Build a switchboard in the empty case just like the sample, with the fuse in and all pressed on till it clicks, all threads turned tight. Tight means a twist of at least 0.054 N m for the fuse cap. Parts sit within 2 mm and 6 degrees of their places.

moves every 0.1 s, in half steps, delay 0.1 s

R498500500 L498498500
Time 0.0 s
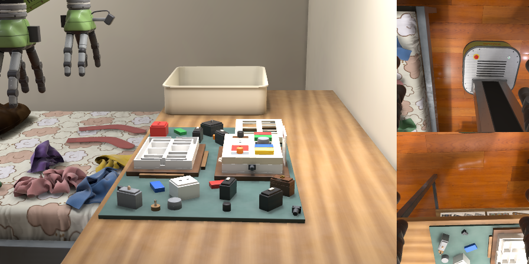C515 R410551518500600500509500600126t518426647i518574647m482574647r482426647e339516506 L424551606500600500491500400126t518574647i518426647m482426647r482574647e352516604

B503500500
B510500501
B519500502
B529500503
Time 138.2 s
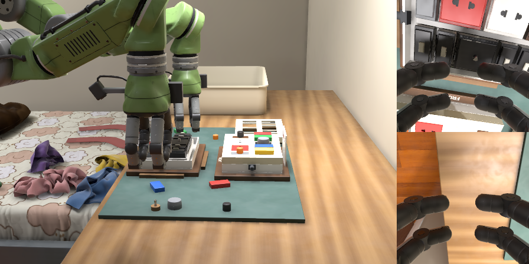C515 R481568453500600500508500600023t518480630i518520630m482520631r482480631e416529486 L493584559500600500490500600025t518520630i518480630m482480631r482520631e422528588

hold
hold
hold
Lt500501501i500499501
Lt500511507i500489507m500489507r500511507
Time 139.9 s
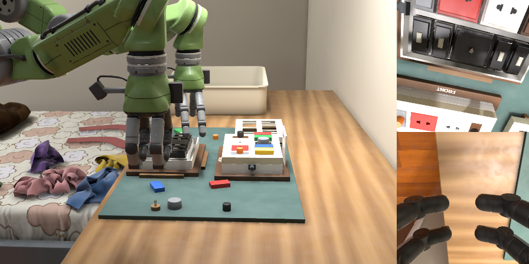C515 R481568453500600500508500600023t518480630i518520630m482520631r482480631e415528486 L495580561500600500487500599126t518594633i518406634m482406634r482594634e423527588

L542472566500452500500t500494504i500506504m500508505r500492505
L553488580500442500500t500495503i500507504m500505503r500495503
L558498588500438500500t500498501i500506503m500507503r500493503
L558498588500436498500t500501500i500503502m500502501r500498501
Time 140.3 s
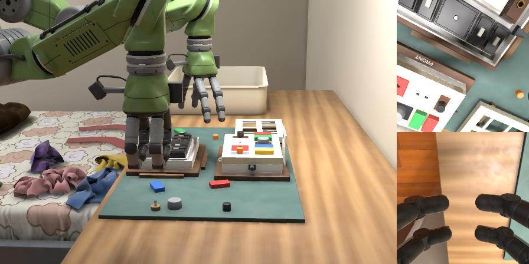C515 R481568453500600500508500600023t518480630i518520630m482520631r482480631e415528486 L503575573500600500457500590126t518583641i518416641m482417642r482583642e428523591

L558498588500436498500t500499500i500503501m500504502r500496502
L556498588502436498500t500494502i500511504m500511504r500489504
L556498586502436500500t500499501i500499500m500499500r500501500
L556498586502436498500t500501500i500497499m500496498r500504498
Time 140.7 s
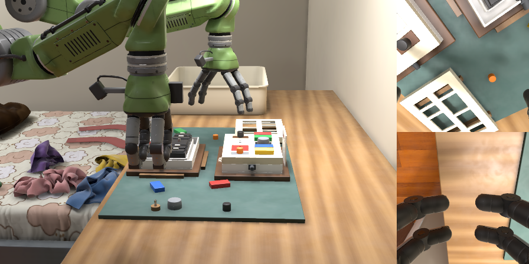C515 R481568453500600500508500600023t518480630i518520630m482520631r482480631e415528486 L515575591500600499421500562126t518580642i518422644m482423644r482577644e438518597

L556498584502438498500
L551498577500444498500
L539498558500458498500
L522498538502472498500
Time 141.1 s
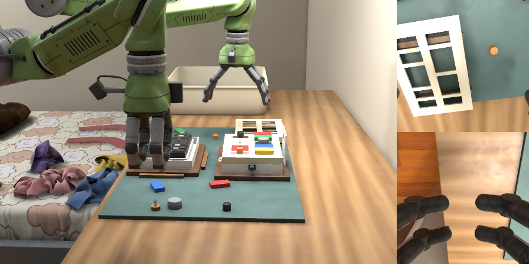C515 R481568453500600500508500600023t518480630i518520630m482520631r482480631e415528486 L527575608499600499402499521126t518581643i518420643m482420643r482580643e450511604

L508498519502486498500
hold
hold
L498498498
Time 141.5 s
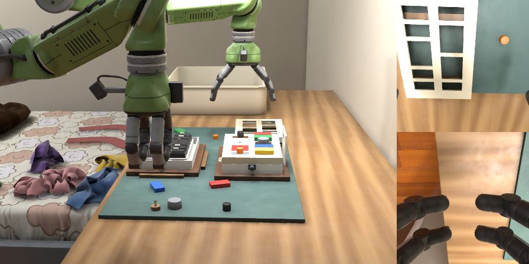C515 R481568453500600500508500600023t518480630i518520630m482520631r482480631e415528486 L530575614500600500400500508126t518581643i518419643m482419642r482581642e453508607

hold
hold
hold
L498498498
hold
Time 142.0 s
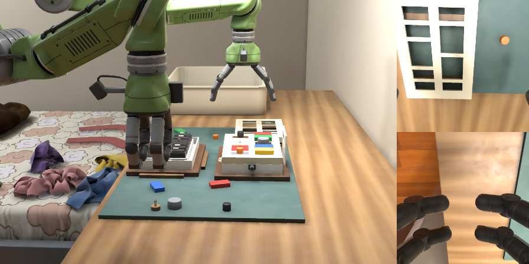C515 R481568453500600500508500600023t518480630i518520630m482520631r482480631e415528486 L530575613500600500400500509126t518581643i518419643m482419642r482581642e453508606

hold
hold
B503500500
B512500500
B523500500
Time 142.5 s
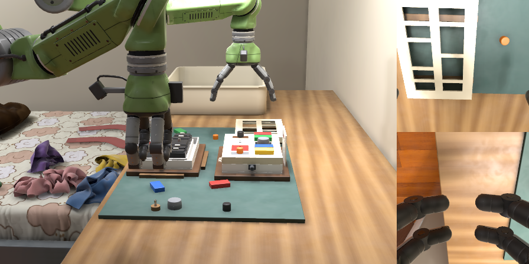C515 R482568453500600500508500600023t518480630i518520630m482520631r482480631e416528486 L530575613500600500400500509126t518581643i518419643m482419642r482581642e453508606

R504502500500500502500 B528500500
B524500500
B513500500
hold
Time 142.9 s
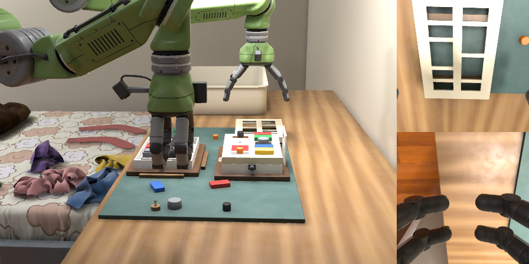C515 R492569452499600500508500600023t518480630i518520630m482520631r482480631e426528486 L541575613500600500400500509126t518581643i518419643m482419642r482581642e463508606

hold
hold
hold
hold
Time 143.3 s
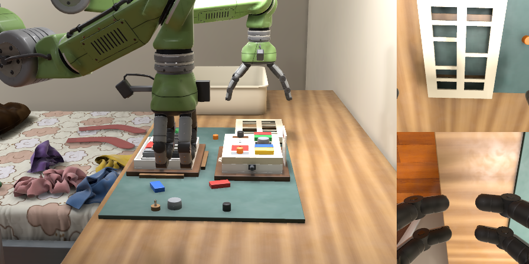C515 R491567452500600500508500600023t518480630i518520630m482520631r482480631e426528486 L540574613501600500400501509126t518581643i518419643m482419642r482581642e463509606

hold
hold
hold
hold
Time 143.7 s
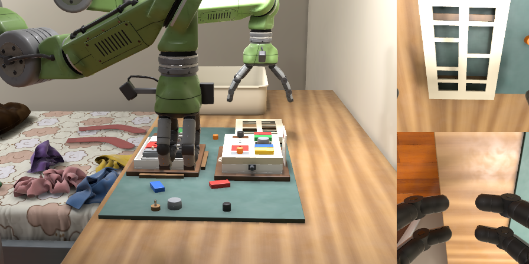C515 R493569452499600500508500600023t518480630i518520630m482520631r482480631e427528486 L542575613500600500400500509126t518581643i518419643m482419642r482581642e464508606

hold
L496514502
L498534502
L500556502
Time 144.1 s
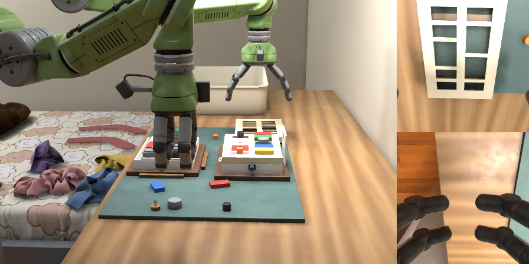C515 R492568452500600500508500600023t518480630i518520630m482520631r482480631e426528486 L541576613500600500400500509126t518581643i518419643m482419642r482581642e464509606

L500564502
L496558500500500498500
L494540501
L494520501
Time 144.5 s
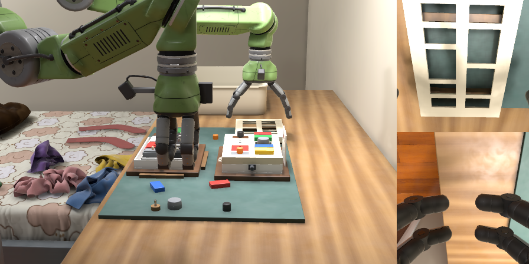C515 R492568452500600500508500600023t518480630i518520630m482520631r482480631e426528486 L541588613500600500400500509126t518581643i518419643m482419642r482581642e465512606

L498506500
hold
hold
L498498500
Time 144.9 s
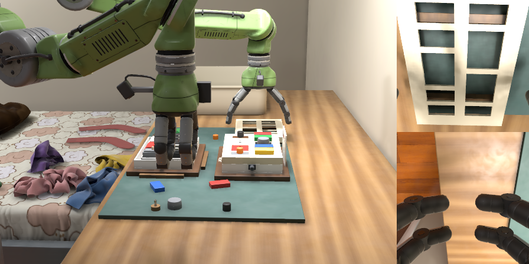C515 R492568452500600500508500600023t518480630i518520630m482520631r482480631e426528486 L541591613500600500400500509126t518581643i518419643m482419642r482581642e465513606

hold
hold
hold
hold
L500504500
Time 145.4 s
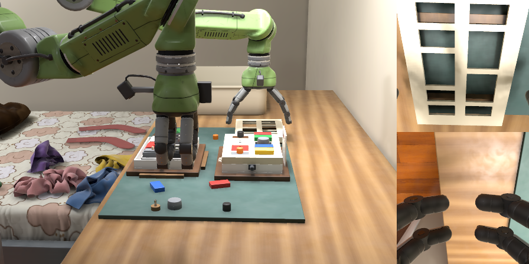C515 R492568452500600500508500600023t518480630i518520630m482520631r482480631e426528486 L541591613500600500400500509126t518581643i518419643m482419642r482581642e465513606

L502512498
L500520498
L498524500
L498520500
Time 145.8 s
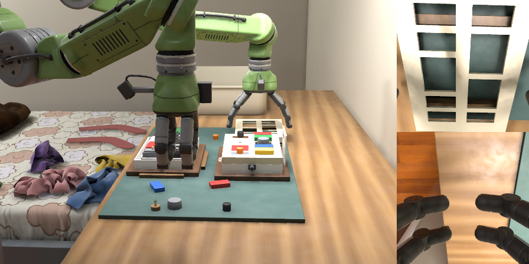C515 R492568452500600500508500600023t518480630i518520630m482520631r482480631e426528486 L541594613500600500400500509126t518581643i518419643m482419642r482581642e466513606

L498512500
L496506500
hold
hold
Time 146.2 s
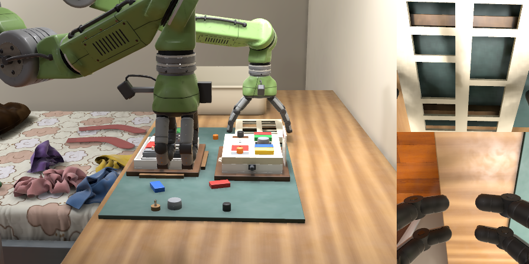C515 R492568452500600500508500600023t518480630i518520630m482520631r482480631e426528486 L541597613500600500400500509126t518581643i518419643m482419642r482581642e467513606

Lt500495503i500502501m500501501r500499501
Lt500489504i500508504m500507504r500493504
Lt500488504i500511504m500511504r500489504
Li500510503m500511503r500489503
Lt500503499i500501501m500502501r500498501
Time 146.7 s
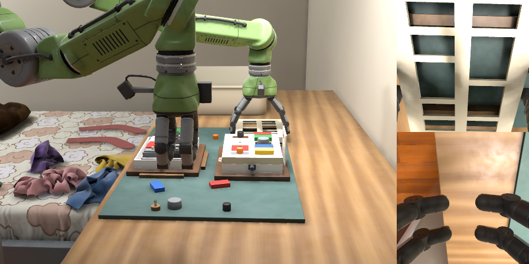C515 R492568452500600500508500600023t518480630i518520630m482520631r482480631e426528486 L542597613500600500400500509126t518572646i518426646m482426646r482573646e467513606

Lt500494502i500514504m500513504r500487504
Lt500483505i500529507m500528507r500472507
Lt500478505i500534506m500534506r500465506
Lt500478505
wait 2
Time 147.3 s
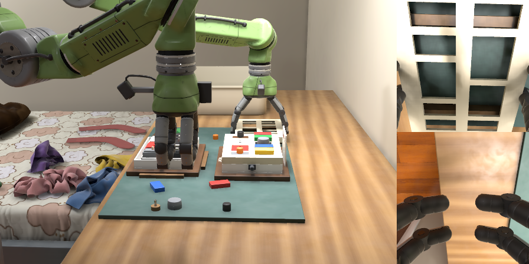C515 R492568452500600500508500600023t518480630i518520630m482520631r482480631e426528486 L542597613500600500400500509126t518571647i518429647m482429647r482571647e467513606

L498496500
L498490500
L498480500
L496466500
L492440497
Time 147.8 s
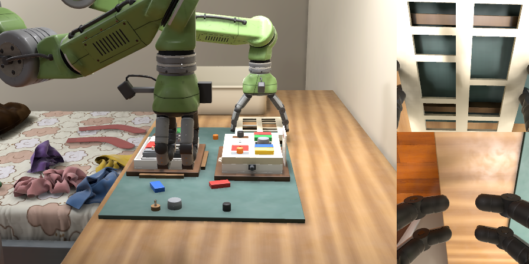C515 R492568452500600500508500600023t518480630i518520630m482520631r482480631e426528486 L542594613500600500400500509126t518571647i518429647m482429647r482571647e466513606

L483416488
L458428467
L431456445500500502500
L414482433
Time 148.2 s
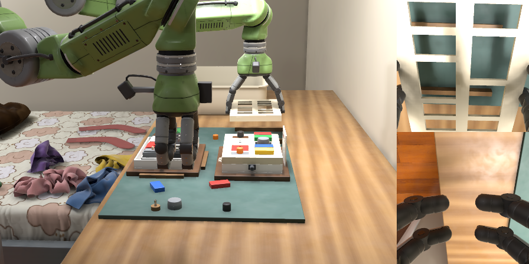C515 R492568452500600500508500600023t518480630i518520630m482520631r482480631e426528486 L536581608501600500400501509126t518571647i518429647m482429647r482571647e460513604

L411492430e424532472
L411500430
L411502430
L411502430
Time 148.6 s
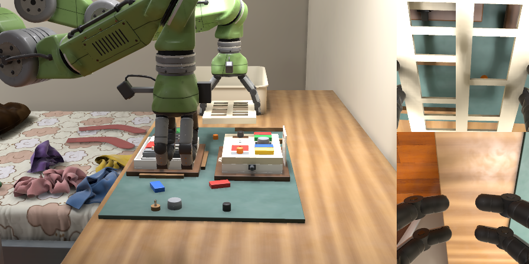C515 R492568452500600500508500600023t518480630i518520630m482520631r482480631e426528486 L518579594501600500400501508126t518571647i518429647m482429647r482571647e442520598

L409502430
L409500428
L409500428
L411500430
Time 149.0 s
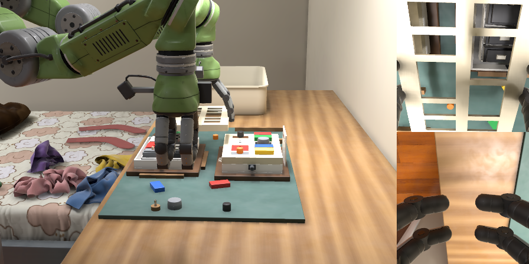C515 R492568452500600500508500600023t518480630i518520630m482520631r482480631e427528486 L500579579501600501400501508126t518571647i518429647m482429647r482571647e426522595

L414502431
L425508442
L440516454
L465524474
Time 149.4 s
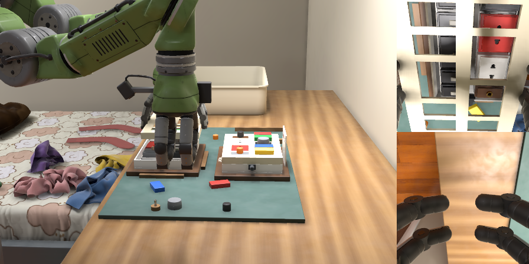C515 R492568452500600500508500600023t518480630i518520630m482520631r482480631e427528486 L484580565501600501400501509126t518571647i518429647m482429647r482571647e413522595

L487528491
L498520500
hold
hold
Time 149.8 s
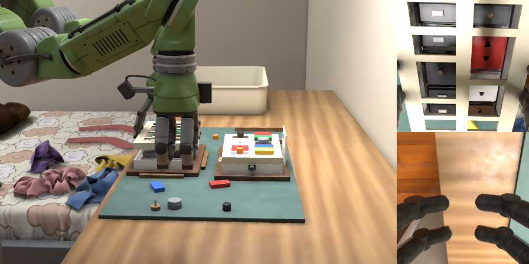C515 R492568452500600500508500600023t518480630i518520630m482520631r482480631e427528486 L481585563500600500400500508126t518571647i518429647m482429647r482571647e411524595

hold
L496506502
L498516500
L498522500
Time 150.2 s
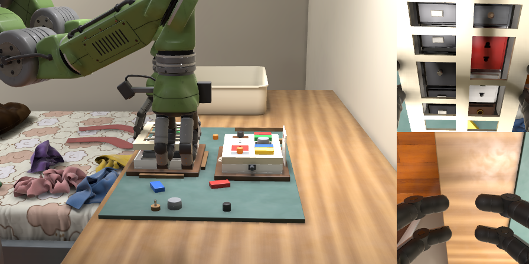C515 R492568452500600500508500600023t518480630i518520630m482520631r482480631e427528486 L481586563500600500400500509126t518571647i518429647m482429647r482571647e411524595

L498520500498502500500
L498514502
L498510502t500478504i500531505m500531505r500466505
L498506502
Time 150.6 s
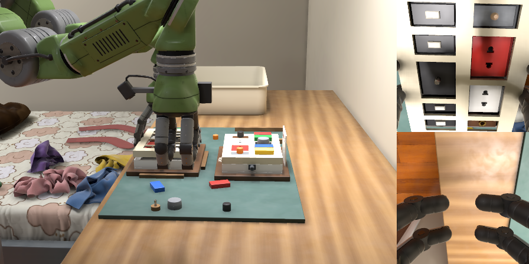C515 R492568452500600500508500600023t518480630i518520630m482520631r482480631e427528486 L481590563500600499400500509126t518571647i518429647m482429647r482571647e411525595

L498504500
hold
hold
hold
L498506502t500476504i500535505m500535505r500463505
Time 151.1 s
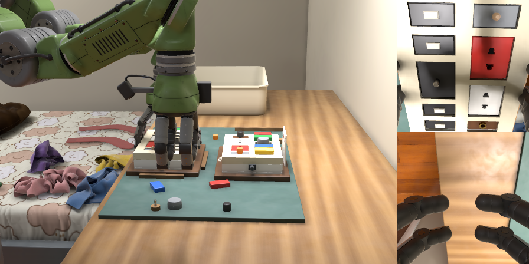C515 R492568452500600500508500600023t518480630i518520630m482520631r482480631e427528486 L481591563500600499400500509126t518571647i518428646m482428646r482571647e411526595

L498510502
L498516502
L496520502
L496524502t500475505i500535505r500462505
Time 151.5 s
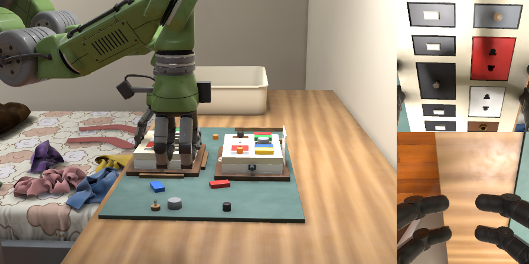C515 R492568452500600500508500600023t518480630i518520630m482520631r482480631e427528486 L481591563500600499400501509126t518571646i518429647m482429646r482571647e411526595

L496528502t500477504i500538505m500539505r500461505e498514500
Le498514500
hold
L494516503
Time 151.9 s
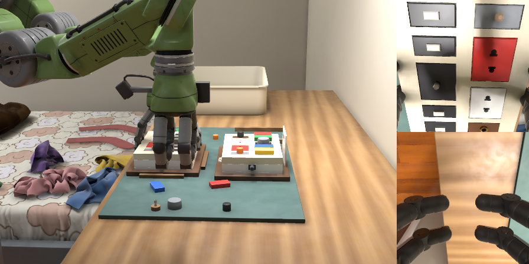C515 R492568452500600500508500600023t518480630i518520630m482520631r482480631e427529486 L482592563501600499400501509126t518572646i518430647m482430647r482572646e412527595

L494506503
L494500503
L494492503
hold
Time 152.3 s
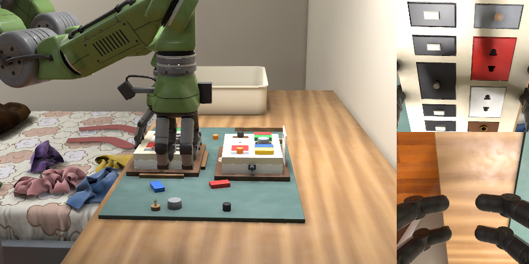C515 R492568452500600500508500600023t518480630i518520630m482520631r482480631e427529486 L482592563500600499400500509126t518572646i518429647m482429647r482572646e411527595

hold
hold
Lt500488504i500519505m500519505r500481505
Lt500499500i500500501m500500501r500500501
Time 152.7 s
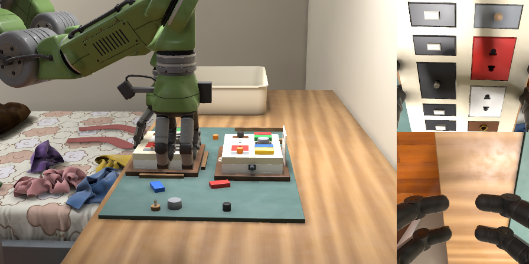C515 R492568452500600500508500600023t518480630i518520630m482520631r482480631e427528486 L481591563500600499400501509126t518572646i518429647m482429647r482572646e410527596

L500494500t500501500i500499500m500499500r500501500
Lt500502500i500499500m500499500r500501500
Lt500502500i500499500m500499500r500501500
Lt500502500i500498500m500498500r500501500
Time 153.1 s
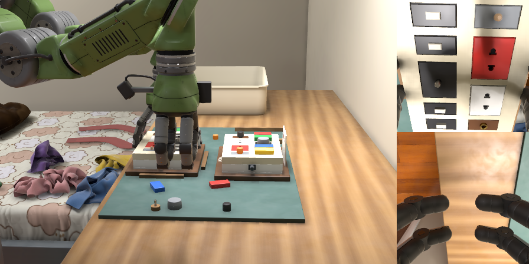C515 R492568452500600500508500600023t518480630i518520630m482520631r482480631e427528486 L481591563500600499400500510126t518575646i518427646m482427646r482575646e411526595

Lt500505498i500495498m500495498r500505498
Lt500504498
Lt500502499r500503498
Lr500500499
hold
